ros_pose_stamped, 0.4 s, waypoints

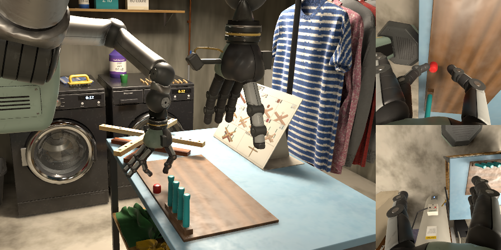R 415 -337 379, 0 0 -100, 0 100 0, 126, tips 0 -75 145, 23 74 147, 0 74 147, -23 74 147. L 437 197 71, 0 1 -100, 100 8 0, 35, tips 0 28 145, 23 -101 131, 0 -25 147, -23 -103 129. Base. Camera 82 -922 580, 36 89 -29, 93 -37 2
right_pose: {position: {x: 0.4150, y: -0.3372, z: 0.3787}, orientation: {x: 0.000, y: -1.000, z: 0.000, w: 0.001}}
right_gripper: {position: 0.1261}
right_thumb: {thumb_x: 0.0000, thumb_y: -0.0753, thumb_z: 0.1451}
right_index: {index_x: 0.0230, index_y: 0.0736, index_z: 0.1467}
right_middle: {middle_x: 0.0000, middle_y: 0.0736, middle_z: 0.1467}
right_ring: {ring_x: -0.0230, ring_y: 0.0736, ring_z: 0.1467}
left_pose: {position: {x: 0.4375, y: 0.1965, z: 0.0709}, orientation: {x: -0.680, y: -0.734, z: -0.003, w: 0.006}}
left_gripper: {position: 0.0355}
left_thumb: {thumb_x: 0.0000, thumb_y: 0.0278, thumb_z: 0.1449}
left_index: {index_x: 0.0230, index_y: -0.1006, index_z: 0.1310}
left_middle: {middle_x: 0.0000, middle_y: -0.0254, middle_z: 0.1466}
left_ring: {ring_x: -0.0230, ring_y: -0.1032, ring_z: 0.1286}
base: {forward: 0.0000, left: 0.0000, turn_left: 0.000}

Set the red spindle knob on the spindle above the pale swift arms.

right_pose: {position: {x: 0.4150, y: -0.3371, z: 0.3787}, orientation: {x: 0.000, y: -1.000, z: 0.000, w: 0.001}}
left_pose: {position: {x: 0.4254, y: 0.1634, z: 0.0660}, orientation: {x: -0.704, y: -0.710, z: -0.005, w: 0.003}}
left_gripper: {position: 0.0359}
left_thumb: {thumb_x: 0.0000, thumb_y: 0.0273, thumb_z: 0.1448}
left_index: {index_x: 0.0230, index_y: -0.1025, index_z: 0.1295}
left_middle: {middle_x: 0.0000, middle_y: -0.0250, middle_z: 0.1469}
left_ring: {ring_x: -0.0230, ring_y: -0.1033, ring_z: 0.1289}
base: {forward: 0.0000, left: -0.0001, turn_left: 0.000}
